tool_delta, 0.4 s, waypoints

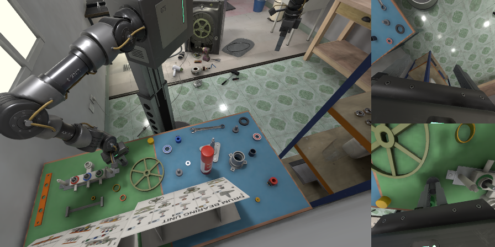R -381 802 356, 0 100 0, -81 0 -59, 14. L 446 468 820, 0 100 0, 50 0 87, 110. Base. Camera 852, -5 81 59, 100 6 0

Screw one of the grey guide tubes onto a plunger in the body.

R450540449500500470486 L500500500
